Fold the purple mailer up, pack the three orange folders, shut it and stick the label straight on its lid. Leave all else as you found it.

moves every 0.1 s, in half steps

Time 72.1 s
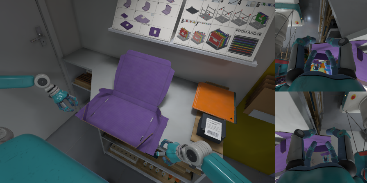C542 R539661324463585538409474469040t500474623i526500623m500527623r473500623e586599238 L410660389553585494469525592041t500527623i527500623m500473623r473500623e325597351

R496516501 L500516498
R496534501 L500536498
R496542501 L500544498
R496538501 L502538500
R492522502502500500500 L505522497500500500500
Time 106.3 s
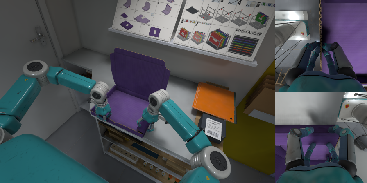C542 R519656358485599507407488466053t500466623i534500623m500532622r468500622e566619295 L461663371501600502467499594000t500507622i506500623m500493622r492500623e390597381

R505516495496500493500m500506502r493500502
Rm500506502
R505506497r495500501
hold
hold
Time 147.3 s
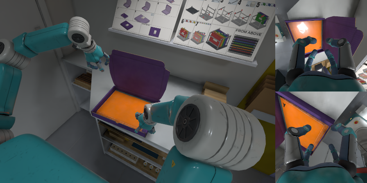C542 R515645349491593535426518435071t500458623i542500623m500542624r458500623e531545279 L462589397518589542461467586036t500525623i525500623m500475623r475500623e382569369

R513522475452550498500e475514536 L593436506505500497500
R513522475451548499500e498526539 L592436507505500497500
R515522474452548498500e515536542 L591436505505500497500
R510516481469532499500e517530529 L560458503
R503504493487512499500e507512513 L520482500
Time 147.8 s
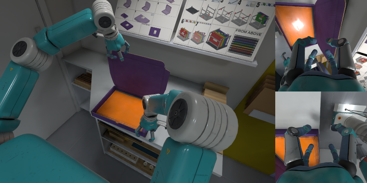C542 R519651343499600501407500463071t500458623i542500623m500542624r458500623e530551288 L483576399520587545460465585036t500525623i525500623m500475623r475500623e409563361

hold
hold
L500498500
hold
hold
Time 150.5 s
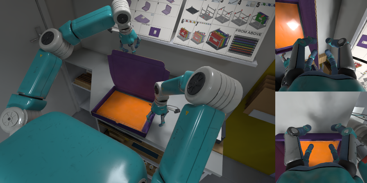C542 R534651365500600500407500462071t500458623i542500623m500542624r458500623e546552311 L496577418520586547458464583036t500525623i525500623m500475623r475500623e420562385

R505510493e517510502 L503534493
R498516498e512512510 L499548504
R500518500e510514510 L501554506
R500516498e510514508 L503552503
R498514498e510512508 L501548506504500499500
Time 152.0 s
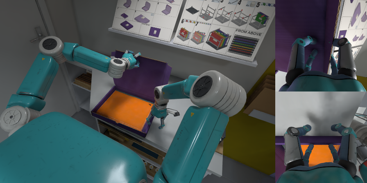C542 R534656364499600501408500462070t500458623i542500623m500542623r459500623e551555312 L501595431539515591439430537036t500527624i524500621m500478621r474500624e410574396

L506532519549498479500t500484493i483500494m500516494r521500491
L505542515545498482500i490500497m500508497r520500491e534544513
Rm500500501 L504546507528500490500t500489496i499500501m500500501r515500494
Rr499500501 L500548502t500492497i507500504m500493504r511500495
L500552500t500493498i510500506m500490506r509500497
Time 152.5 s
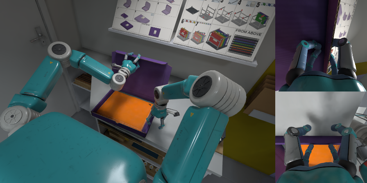C542 R533656364499600501407500462069t500458623i542500623m500541623r458500623e551555312 L501597432539483591430431517024t500528624i509500616m500491616r473500624e414581398

L500550500493498506500t500494498i512500506m500488506r508500497
Rm500501501 L496522493476498513500i512500506m500487506r507500497
R501500504500500500500 L501500506500500500500t500493498i512500506
L505504511i509500504
Lt500493498r507500498
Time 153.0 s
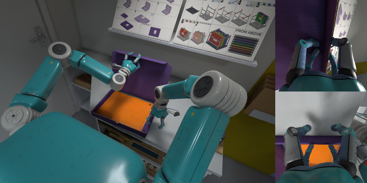C542 R533656365499600502407499462070t500458623i542500623m500542623r458500624e551555312 L502596432539483590429432518032t500529624i515500619m500484619r472500624e414581398

Rm500501501 Lm500494503r506500498
hold
L498506502495498503500t500496499i504500502m500496502r504500499
Rm500501500 L495496495474496514500t500499500i501500501m500499501r501500500
Rr500500499 L491488486454496524500t500501500i501500500m500499500r499500500
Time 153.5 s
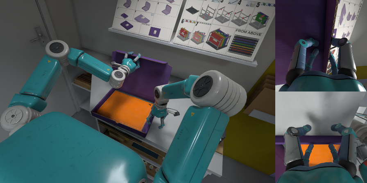C542 R533655365499600501407499462070t500458623i542500623m500542624r458500624e551555312 L501596431539492592432430523033t500529624i517500620m500482620r472500624e412579398

Rm500501500 L485482470450496525500t500503500i501500499m500499499r498500500
L478476456457496520500r498500500e483452477
L472472439472498512500r499500500e483454477
R500496500 L467472423487500507500t500499500i504500501m500497501
R502476502498500498500e508500492 L466476419491500504500t500498499i506500502m500495502r501500499
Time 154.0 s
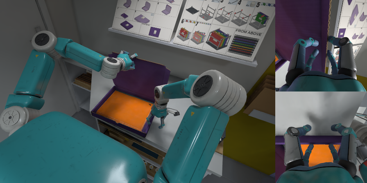C542 R534655365499600501407499462071t500458623i542500623m500542624r458500623e551555312 L495591417537527589443431545037t500532624i518500619m500481619r470500624e407568392

R504460501497500497500e517498486 L468482427493498504500
R504470499m500499500 L480490455497498503500t500498499i505500502m500496502
L493494485498500500500i504500502m500496502r501500500
Lt500499500i504500502m500496502
Lt500499500
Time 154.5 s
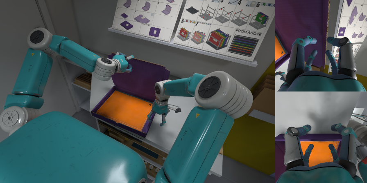C542 R534650365500600500407500462070t500458623i542500623m500542624r458500623e553554310 L491589408536531588443432547041t500529623i526500623m500474623r472500623e406564390

Lt500499500m500498501
Rt500499500i501500500m500501500 L499498496i502500501m500498501
R504484499516488500500t500495500i505500500m500505500r495500500e525496472 L470508503493508506500t500509500i510500500m500490500r491500500
R513460501545466500500e568494426 L420520509481520514500t500517500i518500500m500482500r483500500
R515444503566452500500e596506395 L388526512473528518500t500517500i518500500m500482500r482500500
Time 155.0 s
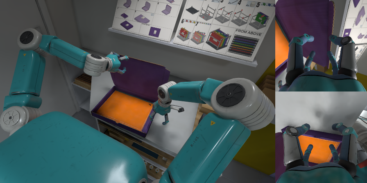C542 R536645366498597522415510448078t500454623i545500623m500546624r454500623e560554302 L479593409542542581453434559063t500539624i537500623m500463623r463500624e394566391

R515440503569448499500e605530389 L382528512471532519500
R518442506570450503500e609562390 L387532517469532519500
R523442511573454507500e595574393 L387532519471532519500
R524444517566468520500 L406532529485532505500
R522450528549484538500 L438534544503532487500
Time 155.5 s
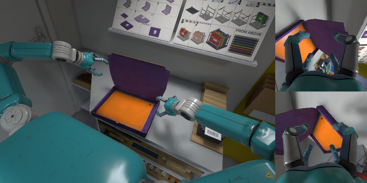C542 R540629370471564571435541436080t500454623i546500623m500547624r453500623e586568274 L452602415558560555482443580079t500546623i546500623m500454623r453500623e352578382

R525460538537494547500 L465536557515530476500
R524470534524504544500 L487526552520524471500
R518480525511510539500 L505514542522516471500
R509484523502510536500 L512512536522512471500
R509488525500510537500 L514514538520512471500
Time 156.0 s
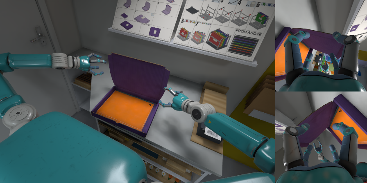C542 R545622379456539581419521445080t500454623i546500623m500547624r453500623e593583270 L451608428579532552480433572079t500546623i546500623m500454623r453500623e340588375

R509488523501510534500e512536510 L514512534519512473500
R508490519501510531500e508528508 L512510528518510478500e503542522
R503490516500508527500e508528508 L511508524516510480500
R503492516500508527500e508530508 L511510524516510480500
R505490515500508527500 L512510526516510480500
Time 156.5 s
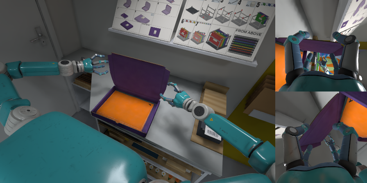C542 R547620385454526585412497453080t500454623i546500623m500547624r453500623e596592272 L455611435589507546473427563079t500546623i546500623m500454623r453500623e341600381

R505490515499508525500 L510508526516508480500
R506488519501508531500 L505506523514506481500
R511484532501514553500 L501504514
R518478545500522574500
R519474551499524580500 L502496498502500500500
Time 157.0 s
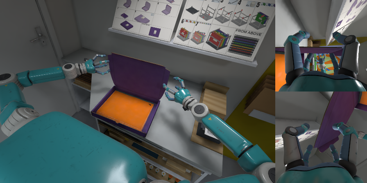C542 R550616393457508590416460463080t500454623i546500623m500547624r453500623e598606277 L456613440590495543468426559079t500546623i546500623m500454623r453500623e343618384

R517476548498522574500
R510486526500514545500
L500496498
R498496498
hold
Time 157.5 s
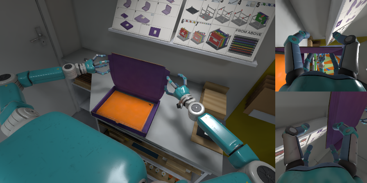C542 R553613399466494594432433472080t500454623i546500623m500547624r453500623e598615282 L456613440590495543468426559079t500546623i546500623m500454623r453500623e343619384

R492498502 L505498497
R465496510500502500500 L528496488500498500500
R441496521500506500500 L551498479500496498500
R438498526502510500500 L557498479502492498500e542494534
R446498524502516502500e481476555 L551498481500482498500e544492533
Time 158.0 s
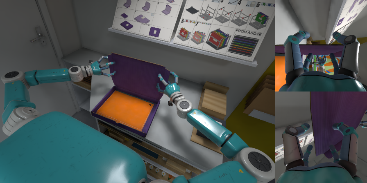C542 R541613404472494596430433475080t500454623i546500623m500547624r453500623e595612290 L467613436588493548464426556079t500546623i546500623m500454623r453500623e349618390

R464496514501536504500e476472557 L535494484500464498500e550502534
R475494506501552504500e471480564 L520498487500448498500
R483498496500556502500 L509498484500444498500
R482500492501552504500 L506498480500448498500
R482500492501546504500t500506500i495500500m500495499r506500500 L506498482499454496500i497500500m500503500r503500500
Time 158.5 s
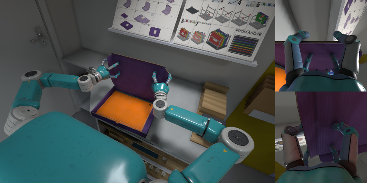C542 R537612405512492599427431503084t500450623i546500623m500547624r453500623e587609307 L470613434562492578442428538082t500549623i547500623m500454623r453500623e365623399

R480500494501542504500t500511499i488500499m500487498r514500499e450510570 L506498482500458498500t500493499i490500499m500510499r509500499
R478498495501540506500t500515498i483500498m500481497r520500497e444508570 L510498481500460498500t500488499i484500498m500516498r516500499
R477496497501534506500t500511499i487500499m500487499r513500499 L515498482500466498500t500486498i484500497m500516497r517500498
R474496502503524503500t500504500i497500500m500498501r504500500 L517498484500474500500t500493499i493500499m500507499r510500499
R472496504502516502500t500499501i506499502m500508502r501499500 L521500485500482500500t500499500i495500500m500498501r502500501
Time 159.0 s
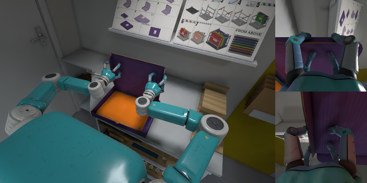C542 R534613404544492589434429526060t500458623i532500621m500532621r459500624e575611322 L472613430532492594431430518061t500543623i542500623m500469621r465500621e386629404

R473496506t500497500i511499502m499512502r501499499 L521500485t500501500i497500499m500493502r494500502
R473494506t500498500i512499502m499513502r501499499 L521500485t500501500i497500499m500491502
Rt500499500i510499501m499510501r502499499 Li497500499m500492501r492500501
R490494502500496500500i507499500m499507500r503499499 L507498494500504500500t500499500i497500500m500494500
R513494493500488500500t500501500i505499500m499504500r504499500 L485498505500512500500m500496500r496500500
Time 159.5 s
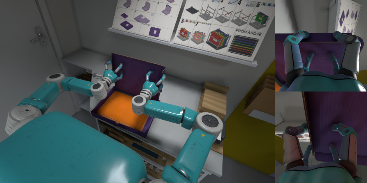C542 R532613404545493589435429527079t500453623i543500623m500544623r453500623e572611325 L473613429531492595431429517076t500548623i548500623m500459623r458500623e391630404

R532494487500478500500t500501500i502500500m500501500r503500500 L467498516500522500500t500499500m500497500r497500500
R535494492502460498500e573486421 L468496521500540502500i498500500e378468478
R531494499501446496500t500502500i498500500m500499500r502500500e575480404 L478496523501554504500t500498500i497500500m500501500r501500500e368452466
R527496502497440497500t500501500i502500500m500502500r498500500e568484397 L484496520501560504500t500499500i502500500m500496500r497500500
R522496505495438495500m500502500e550488409 L492496518499562504500
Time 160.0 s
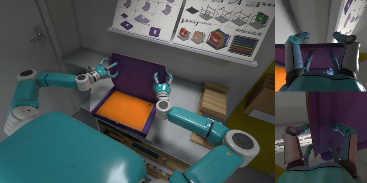C542 R539612404503493600428431497078t500454623i545500623m500545623r455500623e589608304 L468613435569493572447427543077t500547623i545500623m500457623r455500623e361621397

R514492509493436495500t500499500e534492429 L500494516498564509500
R494484510490432494500e519494455 L511484502498568511500
R474474504492426492500e508502480 L521472483498574511500
R471478498494426493500e499532506 L520478477500574508500
R477498497494428493500 L514492481501572506500
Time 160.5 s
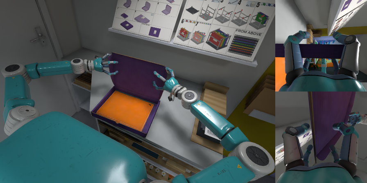C542 R535609405441502581439434457080t500453623i546500623m500547623r453500623e594609294 L472609432599501516490425565079t500547623i546500623m500454623r453500623e353609392

R484502483501430494500 L501500477507570503500
R490502463508432492500 L481502467512568499500
R489508441519438486500 L465510452524562497500
R483518430531446481500 L460518439535554492500
R480526427536452476500 L461526435543548491500
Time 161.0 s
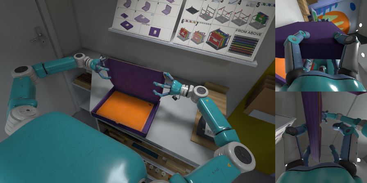C542 R531613392407504537465452419080t500453623i546500623m500547623r452500623e591621301 L465613420592504461522412542080t500547623i546500623m500454623r453500623e358614396

R480532429537456471500r501500500 L462530439546544494500
R486534437534456466500 L466532446545544500500
R491530449527454463500 L470528457544546507500
R497526460518452461500r502500500 L473526469542548513500
R499522466513452458500 L474524477539548518500
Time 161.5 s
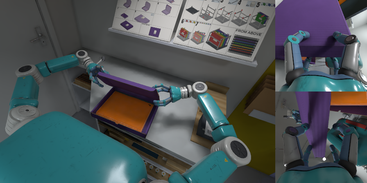C542 R528622377405531499495482402080t500453623i546500623m500547623r452500623e589619305 L456623408567531432534406492080t500548623i547500623m500454623r453500623e363614398

R500518471511454455500r503500500 L479520480538548522500
R499516476506454454500 L482516483539546528500e551466519
R498514480504456452500 L486512485537542531500t500498500e553462517
R497510484501460451500 L491510486536540533500e559464516
R490506490499460449500 L501506485536540535500t500499500
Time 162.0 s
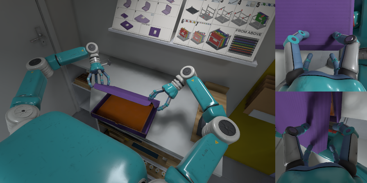C542 R529628371435569467527481406080t500453623i546500623m500547623r454500623e579607317 L452628404523568431545430445079t500546623i548500623m500454623r453500623e377605403

R483506496497462449500r502500500e441442550 L511506483535540537500
R484504500498472464500e454450535 L510504490524528527500t500501500
Rr501500500 L503498495
Rr499500500
R500498498500500500500 L500498498500500500500
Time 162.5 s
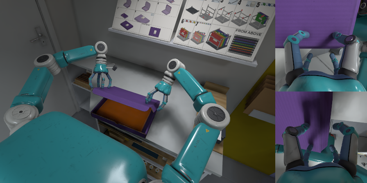C542 R527629371457580457537473411080t500453623i546500623m500547623r455500623e570598325 L453629403500580440545446429079t500547623i547500623m500454623r453500623e388601405

Rr498500500 L500498498
R498496498
R485496497 L505496487
R469498497502502502500 L515496474500498498500
R469500497504506509500 L515498474496492491500
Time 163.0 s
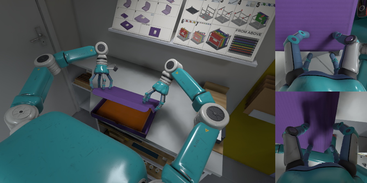C542 R523629371456579459537474411080t500453623i546500623m500547623r453500623e570598325 L455629400502580440545445429079t500547623i547500623m500454623r453500623e388601405

R481502496508512517500 L508502482492486483500
R485504497508516519500 L508506488492486481500
R482502500508514519500 L513506487492488481500
R477502505505510515500i496500500 L521502485493490485500m500503501r501500500
R467502509504506509500i493500501m500496501 L527502484495494489500r504500500
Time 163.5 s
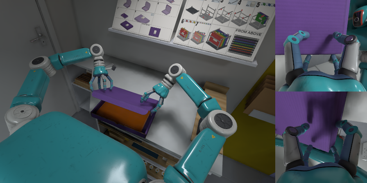C542 R520630371442575468529483406088t500453623i556500622m500555622r453500623e576601320 L457630398519575436545436438089t500547623i547500623m500444622r446500622e381604404

R467502509i489500501m500492501 L529504483496498493500m500510502r507500501
Ri485500502m500487501 Lm500514502r512500501
Ri480500502m500482501 Lm500519502r516500502
Ri477500501m500479501 Lm500522502r519500502
Ri475500501m500477501 Lm500525501r522500501
Ri472500501m500475500 Lm500528501r524500501
Ri470500500m500472500 Lm500530500r526500500
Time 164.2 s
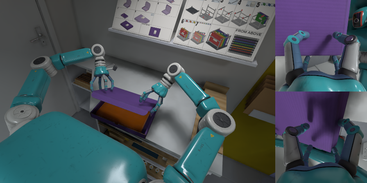C542 R519630371443576468529482406093t500453623i560500622m500559622r453500623e575601321 L458630397518575436545436437093t500547623i547500623m500440622r442500622e383604404

Ri467500500m500470499 Lm500532500r528500500
Ri465500499m500468498 Lm500535499r530500499
R476504503i463500498m500466498 Lm500537498r533500499
Ri461500497m500464497 Lm500539497r535500498
Ri459500496m500462496 Lm500542496r537500497
Ri457500495m500460495 Lm500544495r538500496
Ri455500494m500459494 Lm500545494r540500496
Ri454500493m500459494 Lm500546493r541500495
Ri454500492m500458493 Lm500547492r542500494
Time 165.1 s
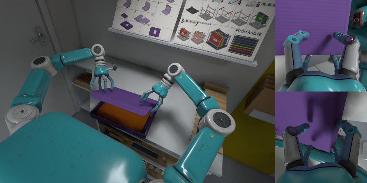C542 R520630371443575467530481406088t500453623i556500623m500554622r453500623e575601321 L458630397517575436546437438090t500547623i547500623m500443623r445500623e382604404

R500498498500500500500i455500491m500458492 L500498498500500500500m500547491r543500493
R498498498i455500490m500458491 Lm500547490r543500492
Ri466500489m500467491 Lr534500491
Ri474500491m500481495 Lm500526491r524500492
Ri478500493m500485496 Lm500523492r518500494
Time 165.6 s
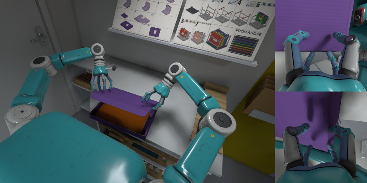C542 R522630370445576466529479407067t500453623i534500622m500533622r453500623e575600321 L455630398514576437547439437069t500547623i547500623m500465622r468500622e382603404

Ri480500494m500488497 Lm500521493r515500495
Ri482500495m500490498 Lm500519494r512500496
Ri484500496m500492499 Lm500517495r510500497
Ri487500497m500495499 Lm500515496r507500498
Ri489500498m500498500 Lm500513497r504500499
Ri495500500m500498500 Lm500510498r502500500
Ri498500501m500500501 L514498491m500508499r499500501
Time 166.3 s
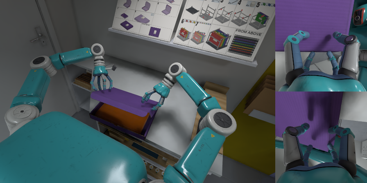C542 R522630371445576466529480406068t500453623i534500621m500535622r453500623e575600321 L456630398515576437547438437069t500547623i547500623m500465622r467500622e382603404

Ri499500501m500506501 Lm500506500r497500501
Ri499500502m500511501 Lm500504500r493500501
Ri500500502m500511500 Lm500504501r489500501
Ri501500502m500510500 Lm500503501r489500501
R493506504501498504500t500497500i506500502m500509500r496500500 L508504498t500503500i503500500m500498502r488500500
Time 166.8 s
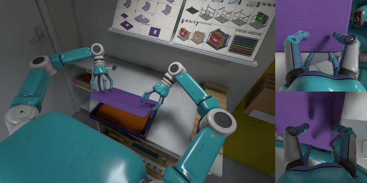C542 R521629371444576467528480406079t500453623i539500622m500545623r453500623e575600321 L456629398516576437547438437072t500547623i547500623m500461622r458500623e382603404

R503506503498496502500t500488500i518500503m500514500r488500500 L502504502498504498500t500511500i512500500m500487503r484500500
R513508501496494501500t500480500i531500501m500520500r480500500 L495506507497506503500t500519500i520500500m500474503r478500500
R520506498494492499500t500479500i541500498m500522500r478500500 L488504511497506505500t500520501i523500500m500467500r476500500
R523500495493492497500i530500494m500516499 L484498512497506507500t500514500m500470496r483500499
R524496497493494495500t500492499i511500497 L484496510497506507500t500508499m500485496
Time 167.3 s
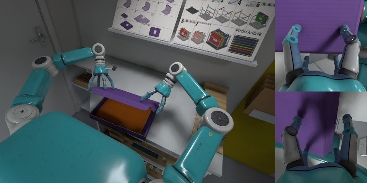C542 R525630371447575461533476409126t500430624i577500622m500571624r430500623e573601323 L454630400510575435547439437126t500569624i571500624m500429624r429500624e384604405

R524498499493496495500i497500501 L486498511497504507500t500506499m500498499
R522498497493494495500t500499500i494500502r499500500 L486500511500504508500t500504499
R518498496495494497500i497500500e494492501 L486500509500504508500t500502499
R512498497i501500498 Lm500501500
Ri503500498 Lt500498500
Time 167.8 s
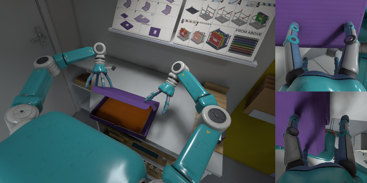C542 R531630370451575455535470411126t500427623i569500626m500572623r427500623e572599324 L451630403503575433549441436126t500575622i574500623m500427623r427500623e386603405

Ri503500497 L500498498500502500500t500498501
Li498500500
hold
Ri503500498 Li498500500
hold
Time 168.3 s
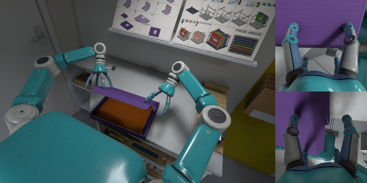C542 R531630370451575455535470411126t500427623i571500624m500572623r427500623e572599324 L451630403503575433548440436126t500574623i573500623m500427623r427500623e386603405

Lt500499500i498500501
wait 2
R484500500501502504500 L506500490499498496500t500499501
R470504503504504507500 L515502484498496492500i498500501
R466506503504506507500 L518502482498496492500i498500501
R467504501504506507500 L520502481496496493500
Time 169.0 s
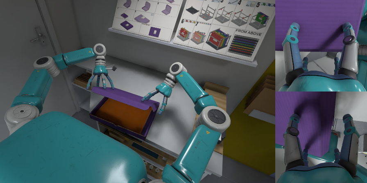C542 R526631371447574458534473410126t500427623i573500623m500572623r427500623e572601324 L454631401508574433547438437126t500573624i572500623m500427623r427500623e385605405

R472502502503504505500 L517502486497496495500
R480500504503502503500 L514502491499498496500
R486498503501502504500 L512500491499498496500
R488498501501504506500 L510500492499496496500
R486500501503506505500 L508500490497496497500
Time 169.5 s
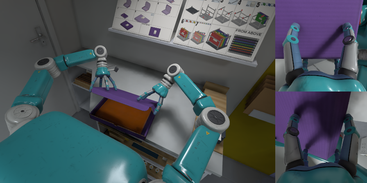C542 R520632372442572461533476408126t500427623i573500623m500574622r427500623e572602324 L458632398513572432546435440126t500572624i572500623m500427623r427500623e386606405

R486500501503504503500m500499501 L508500490497496495500i500500501
R486500503501504504500m500498501 L510500492497496495500
R486498503501504504500 L510500492r502500501
R486498503i498500501m500496502 L512500491i499500500
R486498503 L512498491500500500500i498500500
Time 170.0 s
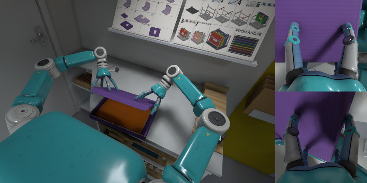C542 R517633373439570464530479407126t500427623i574500623m500575622r427500623e573603324 L461632397518570431545432442126t500572624i574500623m500426623r425500622e385607405

R488496503m500495502 Lm500502501r504500502
Lt500500499
Ri497500501m500494502 Lr505500502
Rt500501500 L503498495500500500500i497500501r505500502
Lm500502501
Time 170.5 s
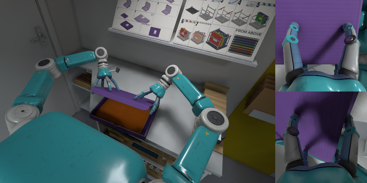C542 R516633374439570464530479407126t500427623i573500623m500574622r427500623e572603324 L462632396518570431546432443126t500573623i574500623m500427623r426500623e386607405

Rm500494503 Lr505500502
R495500497502500500500 L501500496m500503501
R492506492508500498500 L501506487507500496500
R487514487515498495500m500493503 L500514482515500493500r506500502
R486522483519498492500 L497522478519500492500i497500501
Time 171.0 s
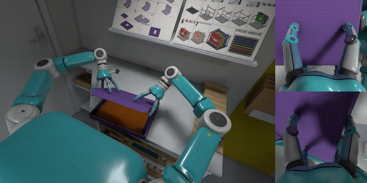C542 R516635372440573468530483406126t500427623i573500623m500574623r427500623e574604322 L462634395520573435544434439126t500573623i573500623m500427623r426500623e384607405

R488526482521500491500i497500501m500493502 L495526479521500491500
R490530482523502491500 L495528479521500491500
R490528484523500491500m500493502 L494528481521500491500e474496493
R491526486521500491500e516496480 L494526483519500494500r505500502e478494495
R494522489517500492500 L495522487518502496500
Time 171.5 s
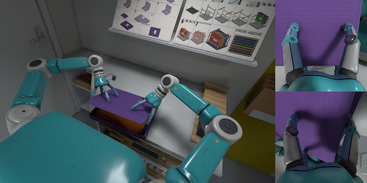C542 R514643368447583483529499404126t500427623i573500623m500573623r427500623e580604316 L460643391526583450539444427126t500573623i573500623m500427623r427500623e376607403

R494512493509500494500 L498512492512502497500
Rr501500500 L499504496504500499500t500500501i498500502
L502500498r505500502
Li497500502
R500498498t500501501i497500502 L500498498
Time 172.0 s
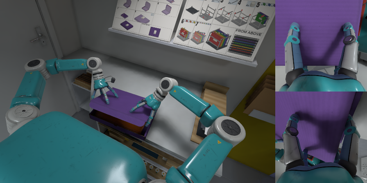C542 R513645368448585486530502405126t500427623i573500623m500572623r427500623e581603315 L460644390527585454538447425126t500573623i573500624m500427623r427500623e374607403

R507498494501498496500 L492500500503502503500
R514500491502496489500m500495502 L482500502508502507500t500499500
R520502487501496487500t500502501i497500501r502500501 L475502506512504508500m500502501r504500502
R521504485503496485500 L473506506512504510500i496500501
R515512486506496482500i501500500m500501500 L480512500516504509500t500498501m500499500r499500500
